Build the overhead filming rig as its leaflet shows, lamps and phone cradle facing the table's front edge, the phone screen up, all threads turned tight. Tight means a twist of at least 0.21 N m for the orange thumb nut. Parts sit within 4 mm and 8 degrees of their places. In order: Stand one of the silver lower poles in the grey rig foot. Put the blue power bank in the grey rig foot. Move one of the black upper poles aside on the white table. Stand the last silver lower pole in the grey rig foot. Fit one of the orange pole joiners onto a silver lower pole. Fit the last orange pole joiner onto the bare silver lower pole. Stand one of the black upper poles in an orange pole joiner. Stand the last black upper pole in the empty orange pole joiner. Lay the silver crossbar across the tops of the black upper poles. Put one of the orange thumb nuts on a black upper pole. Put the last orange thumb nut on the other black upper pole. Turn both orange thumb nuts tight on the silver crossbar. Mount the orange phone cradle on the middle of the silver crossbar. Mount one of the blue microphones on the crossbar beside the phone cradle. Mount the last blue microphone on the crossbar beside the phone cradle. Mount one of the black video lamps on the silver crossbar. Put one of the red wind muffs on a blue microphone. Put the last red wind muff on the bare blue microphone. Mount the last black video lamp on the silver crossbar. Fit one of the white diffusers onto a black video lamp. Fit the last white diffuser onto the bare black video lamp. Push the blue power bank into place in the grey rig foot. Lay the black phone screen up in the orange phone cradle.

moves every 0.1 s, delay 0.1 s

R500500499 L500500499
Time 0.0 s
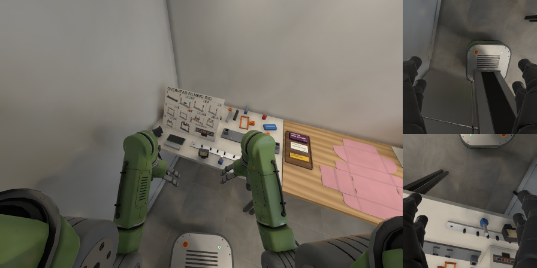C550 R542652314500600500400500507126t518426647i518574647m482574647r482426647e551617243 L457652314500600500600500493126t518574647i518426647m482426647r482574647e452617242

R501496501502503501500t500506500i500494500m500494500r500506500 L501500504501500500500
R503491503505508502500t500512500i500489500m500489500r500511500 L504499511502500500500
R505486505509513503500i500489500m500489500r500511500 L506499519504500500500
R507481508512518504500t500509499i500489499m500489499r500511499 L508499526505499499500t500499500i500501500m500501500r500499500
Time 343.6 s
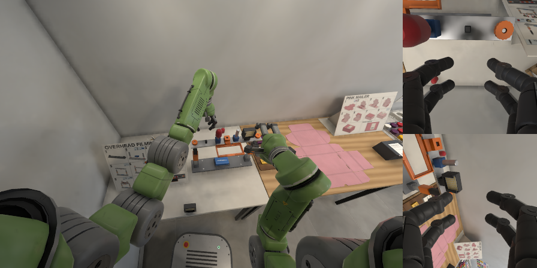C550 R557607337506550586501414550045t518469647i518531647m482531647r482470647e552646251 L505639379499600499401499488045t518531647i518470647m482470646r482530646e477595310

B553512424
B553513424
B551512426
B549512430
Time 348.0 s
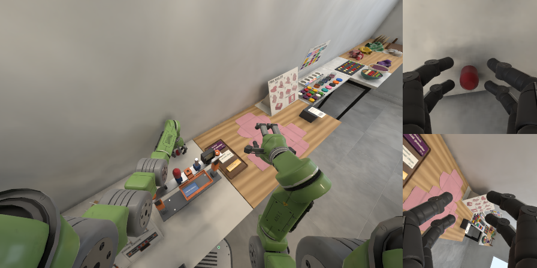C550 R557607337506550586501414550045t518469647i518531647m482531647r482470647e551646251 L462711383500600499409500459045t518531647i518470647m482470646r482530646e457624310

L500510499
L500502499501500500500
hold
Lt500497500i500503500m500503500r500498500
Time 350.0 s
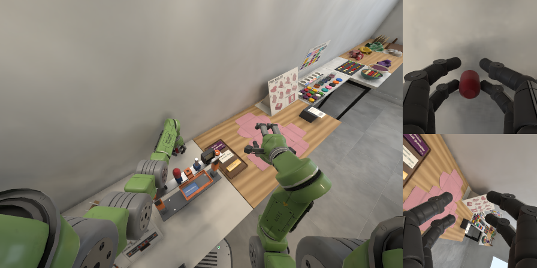C550 R557607337506550586501414550045t518469647i518531647m482531647r482470647e551646251 L462706383500600500409500459024t518520646i518480647m482478647r482522647e457625308

Lr500497500
Lm500503499
L503493500500503500500r500496500
L509483503500508500500r500496499
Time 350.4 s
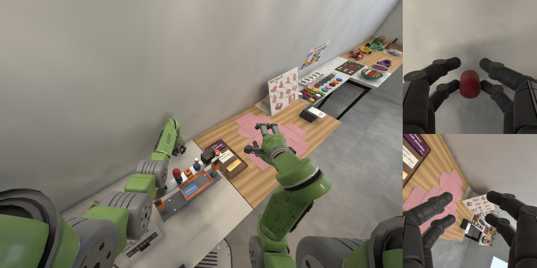C550 R557607337506550586501414550045t518469647i518531647m482531647r482470647e551646251 L463705383500600500408500461024t518520646i518480647m482479647r482522647e457625308

L516471507500514501500m500503499r500495499
L523462509499520501500
L528456511499523501500m500504499e514474515
Re500500501 L530454511499524501500e516470516
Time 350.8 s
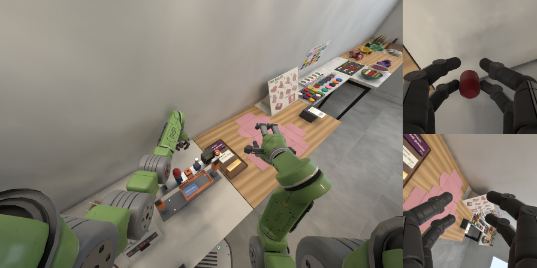C550 R557607337506550586501413550045t518469647i518531647m482531647r482470647e551646251 L470693387499600500402499482024t518520646i518480647m482479647r482522647e460621310

L530456509499525501500r500495498
L531457507498525501500
L532456506498525501500
L534457504499526500500m500505498r500495498
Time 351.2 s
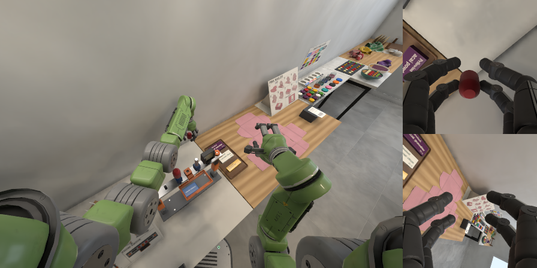C550 R557607337506550586501414550045t518469647i518531647m482531647r482470647e551646251 L485672391497600499403497524024t518520646i518480647m482479647r482521647e469606317

L534458502499526500500
L535458501499526500500
L536458499499526500500
L536459497499526500500r500494499e520470506
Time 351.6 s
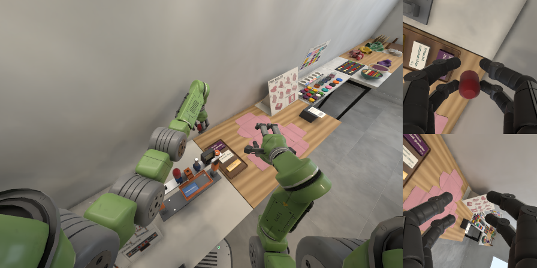C550 R557607337506550586501414550045t518469647i518531647m482531647r482470647e551646251 L501654392496600499420498560024t518520646i518480647m482479646r482521646e477592320

L536460494499526499500m500506499e520475505
L536461492499526499500e520475503
L536461490499526499500e520474502
L536462488499526499500r500494498e520474500
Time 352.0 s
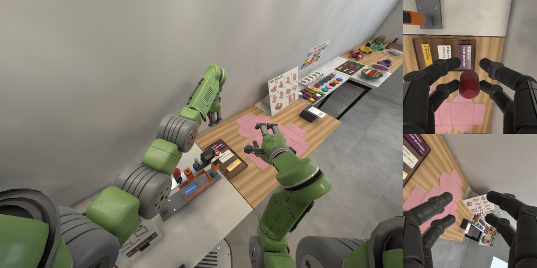C550 R557607337506550586501414550045t518469647i518531647m482531647r482470647e551646251 L515639390496600499445499583024t518520646i518480647m482479647r482521647e484584321

L537464485499527499500e520476498
L538466483500528498500e520478496
L534470482500526498500m500507498r500494498e518479494
L529476482500523498500e515484494
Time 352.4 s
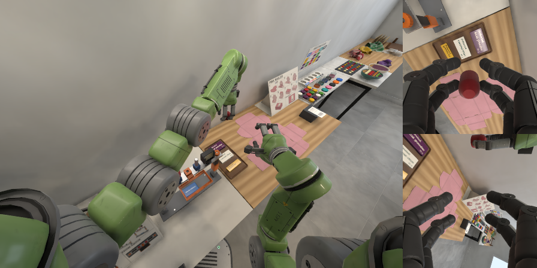C550 R557607337506550586501414550045t518469647i518531647m482531647r482470647e551646251 L533623383498600499487501599024t518520646i518480647m482479647r482521647e494572319

L521483486500517499500e512490496
L513489490499511499500e508493498
L506493494500506499500
L501497497
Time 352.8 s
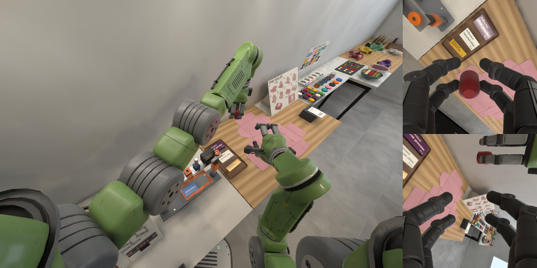C550 R557607337506550586501413550045t518469647i518531647m482531647r482470647e551646251 L540618380499600499505501600024t518520646i518480647m482479647r482521647e497569317

Lm500508498r500493498
hold
hold
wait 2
L497499498m500508497
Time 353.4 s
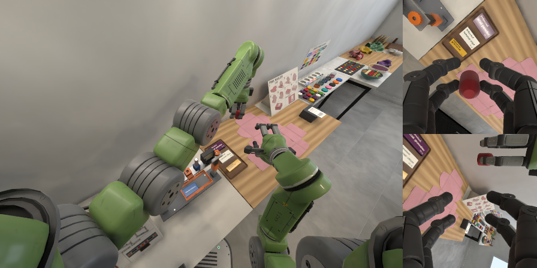C550 R557607337506550586501414550045t518469647i518531647m482531647r482470647e551646250 L541617379499600499506501600024t518520646i518480647m482479647r482521647e498569317

hold
hold
hold
hold
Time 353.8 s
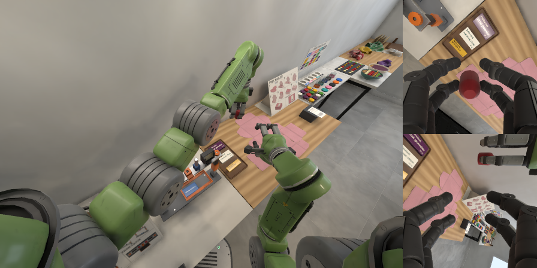C550 R557608337506550586501414550045t518469647i518531647m482531647r482470647e551646250 L540617379499600499506501600024t518520646i518480647m482479646r482521647e498569317

Lm500508498 B496497506
Lr500492498 B490492517
B483486530
L500498494 B476480542
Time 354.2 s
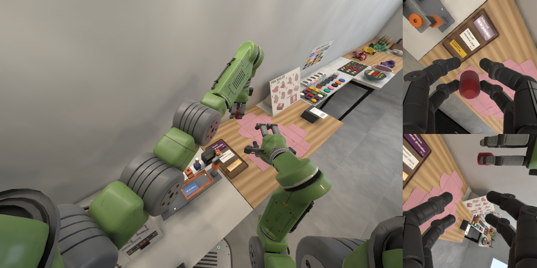C551 R557608336506550586501414550045t518469647i518531647m482531647r482470647e551646249 L541618379499600499506501600024t518520646i518480647m482479646r482521647e498569315

B470475552
B466470561
B462467568
B460464573
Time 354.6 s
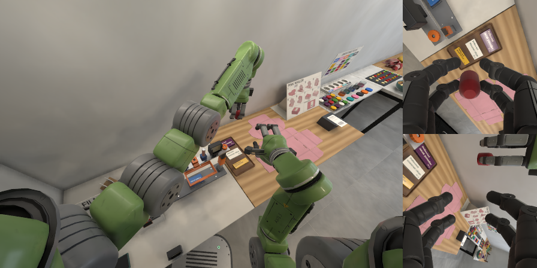C550 R557607336506550586501413550045t518469647i518531647m482531647r482470647e553646249 L541617379499600499506501600024t518520646i518480647m482479646r482521647e498569314

B458463576
Lm500509498r500491498 B458462577
B458462576
B460464573
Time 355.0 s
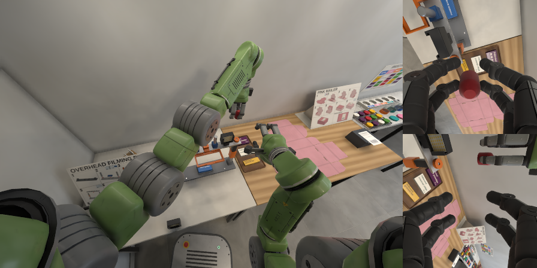C550 R557607337506550586501414550045t518469647i518531647m482531647r482470647e552646250 L541617379499600499506501600024t518520646i518480647m482479647r482521647e497569315

B463467568
Lr500491497 B467471561
B471475552
B476480541
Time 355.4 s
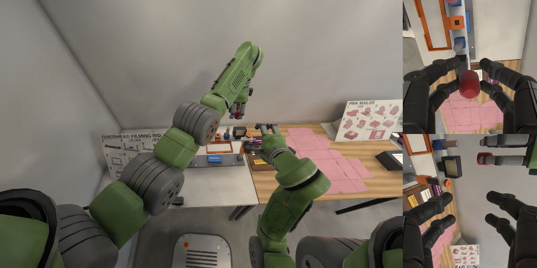C550 R557607338506550586501413550045t518469647i518531647m482531647r482470647e551646251 L540617380499600499506501600024t518520646i518480647m482479647r482521647e497569317

B483486530
Lr500491497 B490492518
Lm500509497
hold
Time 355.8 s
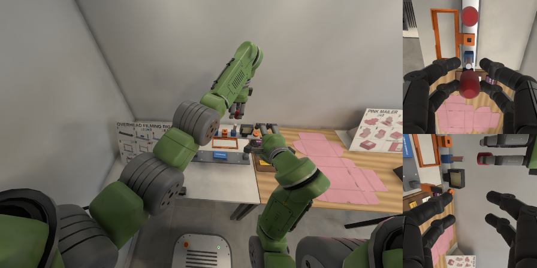C550 R556607338506550586501413550045t518469647i518531647m482531647r482470647e550646252 L540617380499600499506501600024t518520646i518480647m482479647r482521647e497569318

hold
hold
hold
hold
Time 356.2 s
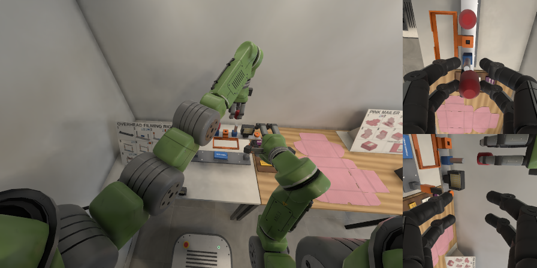C551 R557608337506550586501414550045t518469647i518531647m482531647r482470647e551646250 L540618379499600499506501600024t518520646i518480647m482479647r482521647e498569316

hold
hold
hold
hold
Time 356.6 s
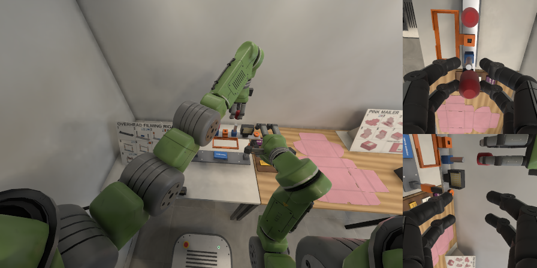C550 R557607337506550586501413550045t518469647i518531647m482531647r482470647e551646251 L540617379499600499506501600024t518520646i518480647m482479647r482521647e498569317

Lm500510497
hold
L499499497
L499501497
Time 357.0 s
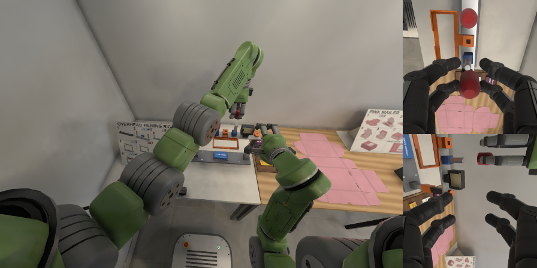C550 R557608337506550586501414550045t518469647i518531647m482531647r482470647e551646250 L540618379499600499506501600024t518520646i518480647m482479647r482521647e498569317

L500509496
L500516495501500500500r500490496
L500518496m500510496
L500516497
